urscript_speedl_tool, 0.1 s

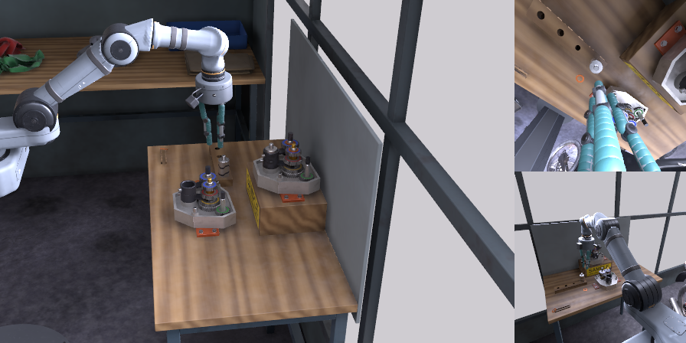R -98 860 1695, 3 100 6, 100 -4 6, 26. Base. Camera 1020, 1 49 87, 100 -2 0

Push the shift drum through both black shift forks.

speedl(in_tool([0.109, 0.059, 0.106, -0.05, 0.12, 0.06]), a=5)
rq_move(204)
set_base([0.000, 0.000, 0.00])
